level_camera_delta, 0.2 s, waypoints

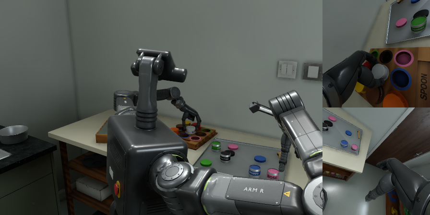R 382 415 784, 0 100 0, 75 0 66, 96, tips 15 -12 123, 21 106 124, 4 106 125, -13 107 122, -28 104 102. L 157 591 1536, 0 100 0, -99 0 -12, 49, tips 16 -13 125, 23 -77 126, 7 -78 126, -10 -43 56, -22 -42 51. Base. Camera 646, 0 29 96, 100 1 0

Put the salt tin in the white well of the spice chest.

R500500500500500500500 L505481494500500500505t500504500i500495500m500496500r500500501l500500501 B500500500
